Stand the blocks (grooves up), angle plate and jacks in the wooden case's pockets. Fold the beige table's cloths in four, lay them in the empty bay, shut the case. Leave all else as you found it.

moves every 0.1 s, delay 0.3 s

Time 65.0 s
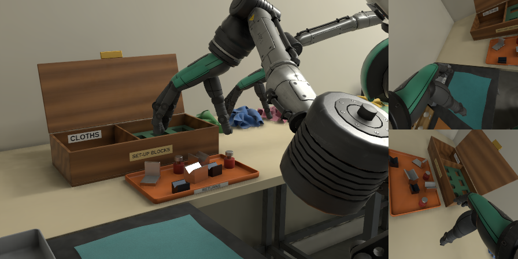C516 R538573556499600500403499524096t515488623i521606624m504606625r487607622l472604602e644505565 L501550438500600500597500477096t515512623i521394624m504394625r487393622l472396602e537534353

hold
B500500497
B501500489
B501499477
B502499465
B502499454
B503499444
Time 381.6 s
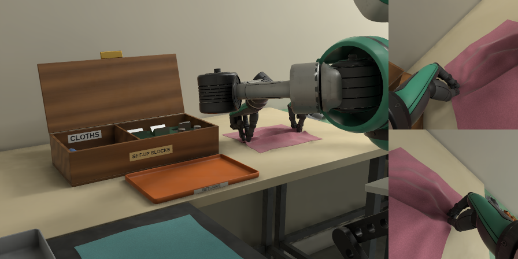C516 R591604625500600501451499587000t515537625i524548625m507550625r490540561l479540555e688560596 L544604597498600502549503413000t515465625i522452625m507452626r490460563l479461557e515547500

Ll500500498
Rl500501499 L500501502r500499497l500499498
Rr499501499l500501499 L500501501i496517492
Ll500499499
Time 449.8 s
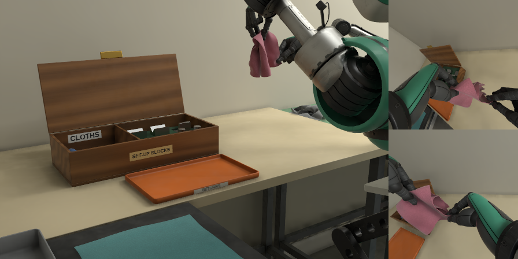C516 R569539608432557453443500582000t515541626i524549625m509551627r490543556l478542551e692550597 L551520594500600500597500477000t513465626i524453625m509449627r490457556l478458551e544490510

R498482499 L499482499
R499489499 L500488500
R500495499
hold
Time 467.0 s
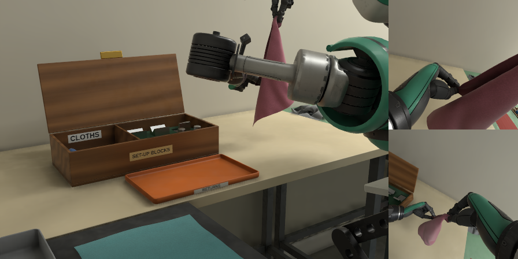C516 R567508606484598491448500585000t515541626i524550626m508551626r490543556l478542551e659509592 L553559608578541548552500415000t515461625i524451625m508451626r490457556l478458551e510525483

R514503506 L494493490494500510500
R516504506501500499500 L493491489493500512500
R517505507e516503504 L493490488492500512500
R516506506e516504504 L494489488492500512500
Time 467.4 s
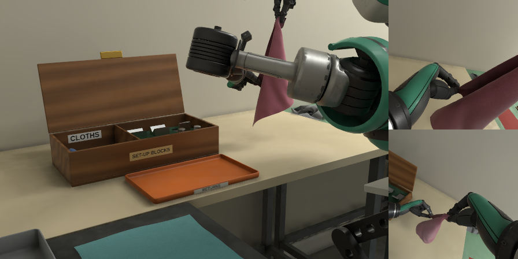C516 R570508607485598491448500585000t515541626i524550626m508551626r490543556l478542551e661510593 L552559606575547546553500415000t515461625i524451625m508451626r490457556l478458551e510521482

R515507506500500499500e515503503 L495488488492500512500
R515509506e514507504 L495488489493501512500
R514509506500500499500e514506503 L496487490493501512500
R513510506501500499500e513507503 L496485490493500512500e507483497
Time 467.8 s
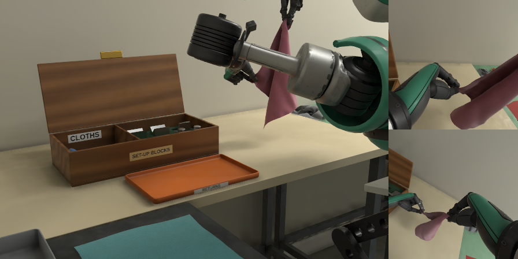C516 R576510610486599492448499585000t515541626i524550626m508551626r490543556l478542551e667511595 L548556602566563541553500415000t515461625i524451625m508451626r490457556l478458551e512515478

R512511506 L497486490492500512500e508482499
R512511505500500499500 L498483490492500512500
R511512504500500499500 L499484490492500512500
R511513504 L500485491492500513500
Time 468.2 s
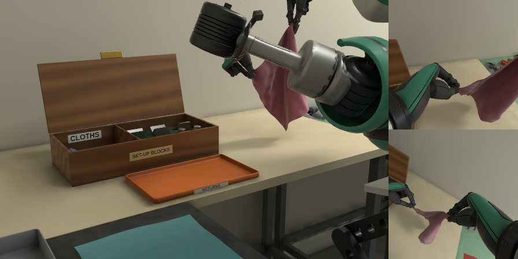C516 R582515613487599492448500585000t515541626i524550626m508551626r490543556l478542551e673514596 L546552597554577534553500415000t515461625i524451625m508451626r490457556l478458551e514510476

R509513504501500499500 L500484492492501513500e506490505
R509514504 L502483492492501512500e506492506
R508515503 L502482492493500512500
R506515502500500499500 L503482493493500512500
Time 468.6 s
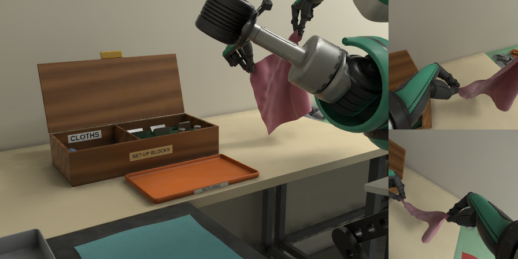C516 R586519614488599493448500586000t515541626i524550626m508551626r490543556l478542551e678517597 L544546593540588525553500415000t515460625i524450626m508451626r490457556l478458551e517503476

R506514502 L504480494492500512500
R505514501501500499500 L505483494493500511500
R504513501501500499500 L505485495494500510500
R502510500 L504489497495500507500e506494508
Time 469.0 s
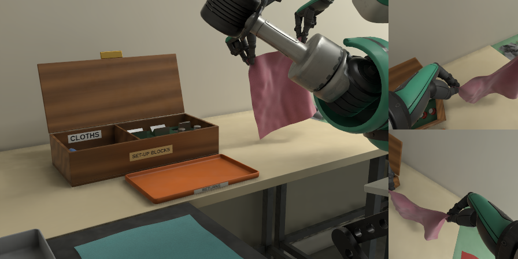C516 R589525616489599494448500586000t515541626i524550626m508551626r490543556l478542551e682521598 L544539589524596516552501415000t515460625i524450626m508451626r490457556l478458551e520498478

R500506500 L502493498497500505500e502499507
R500503500 L501497499e499502505
R500501500 L501499499499500501500
hold
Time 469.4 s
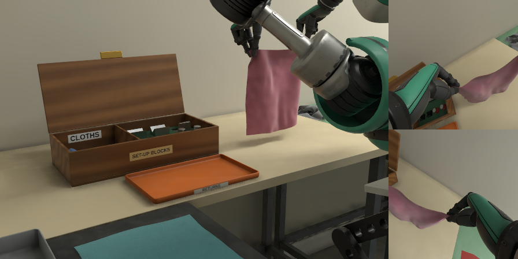C516 R591531616490599494448500586000t515541626i524550626m508551626r490543556l478542551e684523598 L545533587511599507553500415000t515460625i524450626m508451626r490457556l478458551e524493482

hold
hold
hold
hold
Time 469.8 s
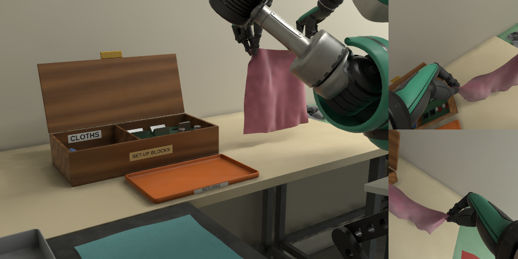C516 R591531616490599495448500586000t515541626i524550626m508551626r490543556l478542551e685524598 L546532587509599505553500415000t515460625i524450626m508451626r490457556l478458551e524494483

L500499500
hold
hold
hold
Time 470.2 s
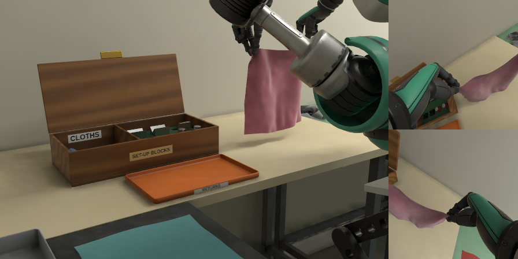C516 R591531617490599494448500586000t515541626i524550626m508551626r490543556l478542551e685524598 L546532587509599505553500415000t515460625i524450626m508451626r490457556l478458551e524494483

hold
hold
hold
hold
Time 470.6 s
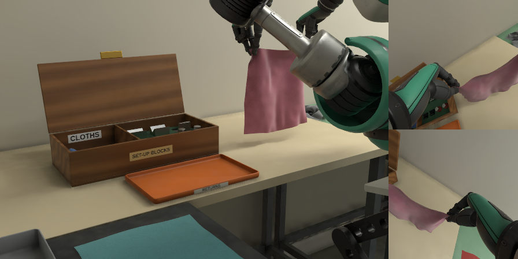C516 R591531617490599494448500586000t515541626i524550626m508551626r490543556l478542551e685524598 L546532587509599505553500415000t515460625i524450626m508451626r490457556l478458551e524494483

hold
hold
hold
hold
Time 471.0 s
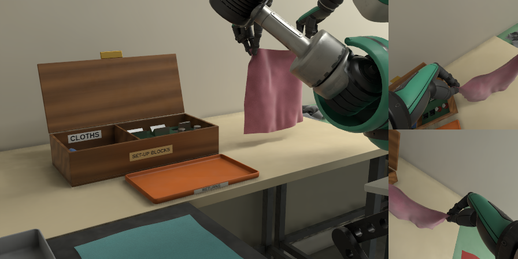C516 R591531616490599494448500586000t515541626i524550626m508551626r490543556l478542551e685524598 L546532587509599505553500415000t515460625i524450626m508451626r490457556l478458551e524494483

hold
hold
hold
hold
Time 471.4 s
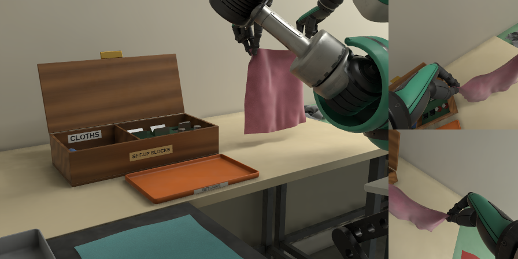C516 R591531616490599494448500586000t515541626i524550626m508551626r490543556l478542551e685524598 L546532587509599505553500415000t515460625i524450626m508451626r490457556l478458551e524494483

hold
hold
hold
R501501498 L501501498
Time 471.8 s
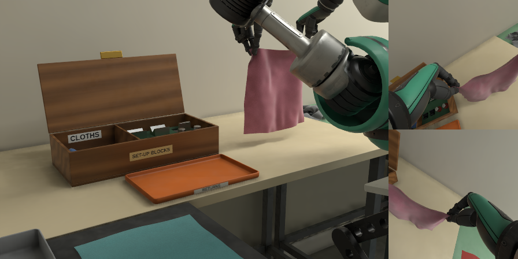C516 R591531616490599494448500586000t515541626i524550626m508551626r490543556l478542551e685524598 L546532587509599505553500415000t515460625i524450626m508451626r490457556l478458551e524494483

R502502497 L501502496
R504504494 L503504493
R506506491 L505506491
R508510488 L507508488
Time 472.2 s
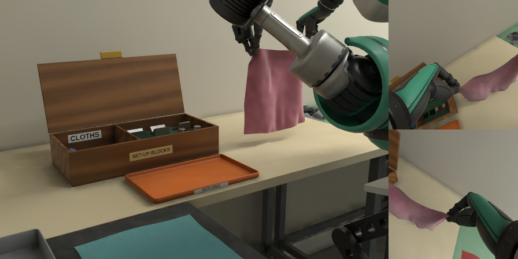C516 R591532616490599494448500586000t515541626i524550626m508551626r490543556l478542551e685524598 L546533587509599505553500415000t515460625i524450626m508451626r490457556l478458551e524494483

R509512487 L507510486
R507513491 L505512490
R503513496 L502513496
R498515503 L497515504
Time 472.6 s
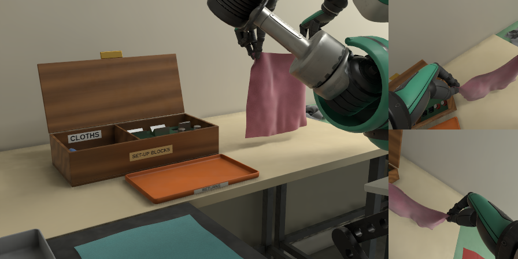C516 R594535613490599495448499586000t515541626i524550626m508551626r490543556l478542551e687525598 L548535583509599505553500415000t515460625i524450626m508451626r490457556l478458551e523494480

R495515509 L493515509
R492515513 L492515513e500502509
R491515515 L491514515e501501510
R491515515 L491515515
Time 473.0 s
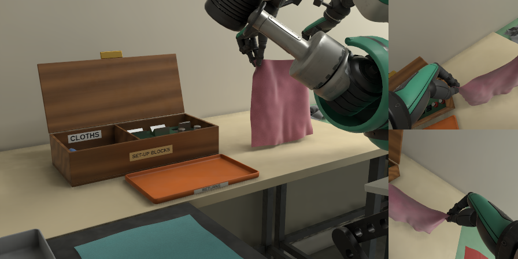C516 R595541612490599495448499586000t515541626i524550626m508551626r490543556l478542551e690528598 L548541582509599505553500415000t515460625i524450626m508451626r490457556l478458551e521496479

R491515515 L491515515
R490514515500500500500 L490515515
R490514516 L489514515
R491514515 L490514515
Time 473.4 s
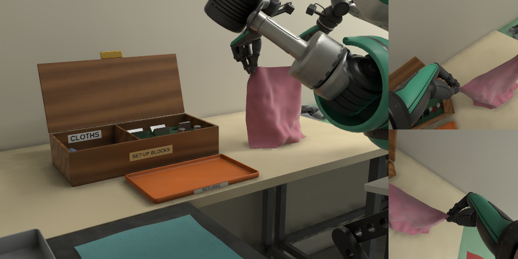C516 R591547618490599494448500586000t515541626i524550626m508551626r490543556l478542551e689530599 L544547588509599505552500415000t515460625i524450626m508451626r490457556l478458551e521497483

R491514515e495502501 L491514515
R491514515 L491514515
R491514515 L491514515
R491515515 L491514515e503504513
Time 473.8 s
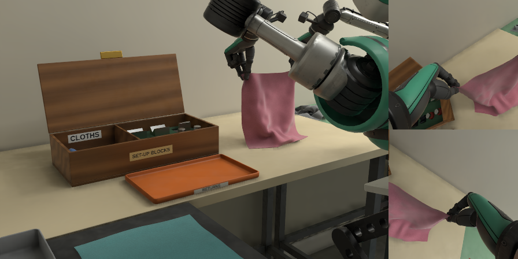C516 R587553624491599494448500585000t515541626i524550626m508551626r490543556l478542551e686533599 L540553594509599505552499415000t515460625i524450626m508451626r490457556l478458551e521500488

R491515515 L490515515
R491515515 L491515515
R491514514 L491515515
R491516514 L491515514
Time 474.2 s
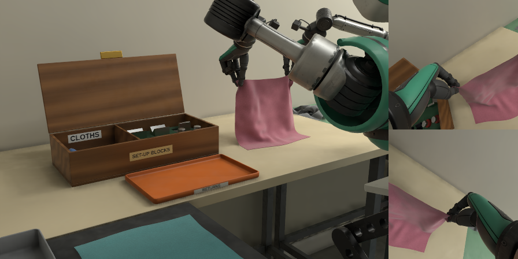C516 R583559630491599494448500585000t515541626i524550626m508551626r490543556l478542551e683534600 L537559600509599505552499415000t515460625i524450626m508451626r490457556l478458551e521503493

R491515514 L491515514
R491515515 L491515514501500501500
R491515515 L491515515
R491515515 L491515515
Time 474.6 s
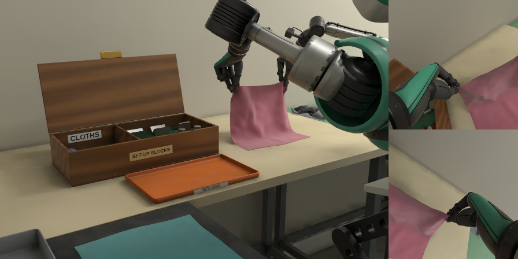C516 R580565636491599494448500585000t515541626i524549626m508551626r490543556l478542551e679537600 L533565606509599505552499415000t515460625i524450626m508451626r490457556l478458551e522506499

R491514514 L491515514e505506513
R492513512 L492513512e504507512
R494510510 L494510509e503506509
R496507506 L496506506
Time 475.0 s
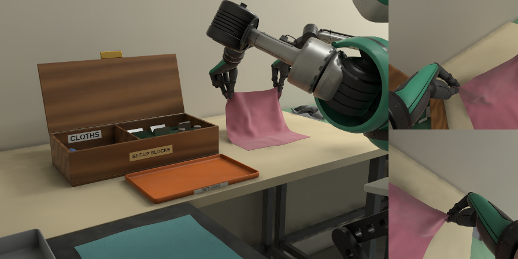C516 R576571642491599494448500585000t515541626i524549626m508551626r490543556l478542551e675539600 L529571612509599505552500415000t515460625i524450626m508451626r490457556l478458551e523510504

R498503504 L498503504
L499501502
hold
hold
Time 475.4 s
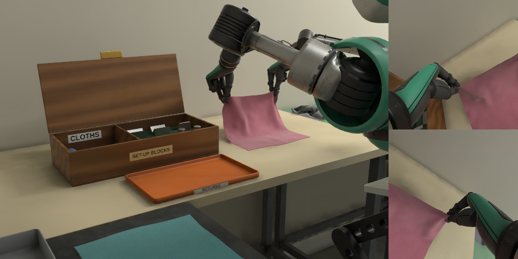C516 R574575646491599494448500586000t515541626i524549626m508551626r490543556l478542551e671541600 L527575616509599505552500415000t515460625i524450626m508451626r490457556l478458551e524512508

R500500500
hold
hold
L500499499
hold
hold
L500499500
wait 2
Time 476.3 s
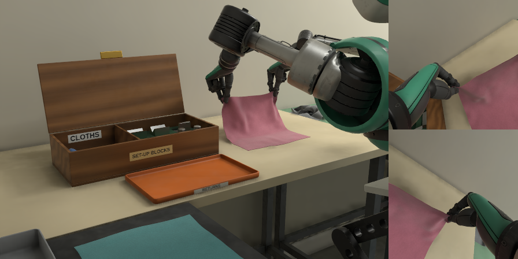C516 R573575646491599494448500586000t515541626i524549626m508551626r490543556l478542551e671541600 L527575616509599506552500415000t515460625i524450626m508451626r490457556l478458551e524513508

R500501499 L501501499
R500503497 L501503498
R501507495e504500500 L500507495
R501509492e505500500 L500511493
R503510488501500501500 L502512489
R505510483502500501500 L505511485502500501500
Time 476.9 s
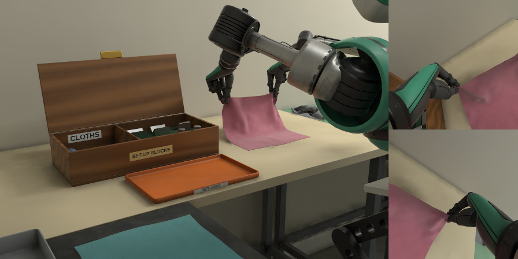C516 R573576646490599494448500586000t515541626i524549626m508551626r490543556l478542551e671542600 L527576616509599506552500415000t515460625i524450626m508451626r490457556l478458551e524513508

R508508480503500502500 L507507480503500502500
R509504478503500502500 L509505477503500502500
R510503477504500503500 L510503477504500503500e488503480
R510504477504499502500 L510504478504500503500
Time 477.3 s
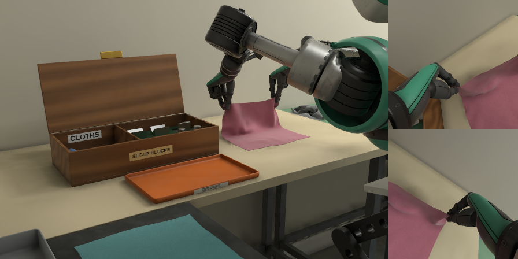C516 R575581640490599496448498586000t515541626i524549626m508551626r490543556l478542551e675543600 L528581611508599507552502415000t515460625i524450626m508451626r490457556l478458551e522513505

R511506478504499502500 L510506478504500502500
R511507478504500502500 L511507478504500502500
R511508479504500503500 L511508479504500503500
R510508480504500503500 L511509479503500503500
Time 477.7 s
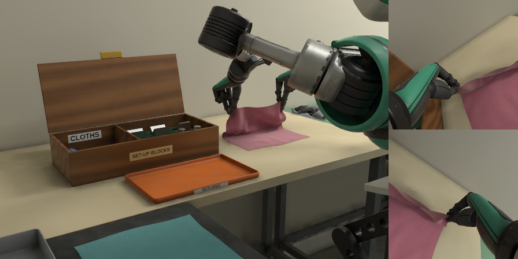C516 R578582632486599502448491585000t515541626i524549625m508551626r490543556l478542551e683544600 L532582602504599513552509415000t515460625i524450626m508451626r490457556l478458551e518513497

R510510480503500502500 L511512480503500502500
R510512481503500502500 L510513481503500502500e491515487
R510513482503500502500e513504497 L510514482504500502500
R510514482504500502500 L510514482504500503500
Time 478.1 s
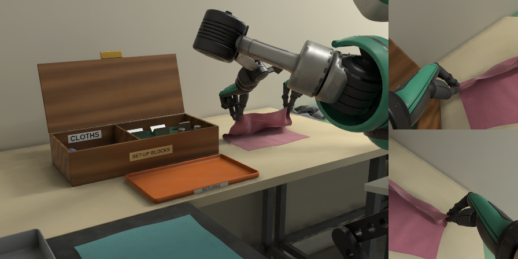C516 R583585624482598508449484584000t515541626i524549625m508551626r490543556l478542551e690547598 L536586594501598519552516416000t515460625i524450626m508451626r490457556l478458551e515514490

R510513483504500502500 L510514483503500503500
R510516483503500502500 L510516483503500502500
R510517485503500502500 L509517484503500502500
R509517486503500502500 L509518485503500502500
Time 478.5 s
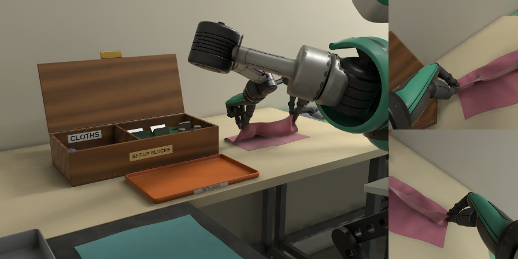C516 R586591617479597513449478583000t515541626i524549625m508551626r490543556l478542551e695549597 L540591587497597524551522417000t515460625i524450626m508451626r490457556l478458551e512520486

R508515488503500502500 L507515488503500502500
R506512490 L506513490
R504508493501500501500 L504508493501500501500e499511499
R502505496 L502505496e498511497
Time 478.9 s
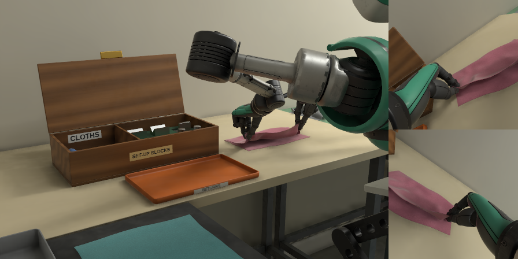C516 R590597611476596517450473582000t515541626i524549625m508551626r490543556l478542551e699552595 L543598581495596528550527418000t515460625i524450626m508451626r490457556l478458551e510525484

R501502498501500500500 L501502498
hold
hold
hold
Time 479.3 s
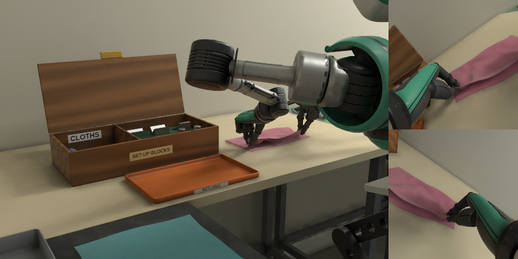C516 R592600608475595519450471582000t515541626i524549625m508551626r490543556l478542551e701554594 L545601579493595530550529418000t515460625i524450626m508451626r490457556l478458551e509529483

R500500499499500499500 L501500499499500500500
R501500499499500498500t502522492m497490495 L502500498498500500500t502481493
R501500498499500498500t501514495i498496498m498496497r500499502l500499501 L502500497498500500500t501488495i499504498m498503497r500501502l500501501
R501500498499501498500t500499498i500508501m498506499r500498507l500499503 L502500497498500500500t501501498i501491501m499492498r500501503l501502505
Rt500488498i500514500m499513499r500498506l501497506 Lt500510499i501486500m500485499r500502508l500501506
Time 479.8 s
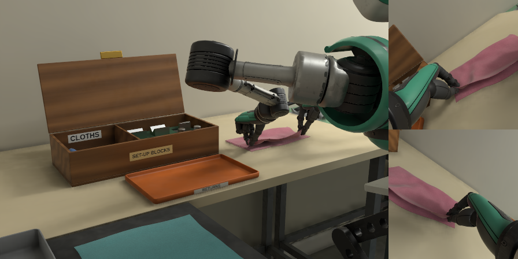C516 R592601608476595518450472582000t515541626i524549625m508551626r490543556l478542551e700554594 L545601578494595529550528418000t515460625i524450626m508451626r490457556l478458551e509530483

R500499500499500499500t500486499i501517501m499514500l501498507 L501500500499500500500t500512500i500484501m499485500r500501505l501501507
Rt500487499i499512499r500500502 Lt500511501i499490499m499489501
Rt500495500i499504499m500504500r500500502 Li499496499m499496500r500500502l501501503
Rr500500502 Lt500501500i499500499r500500502
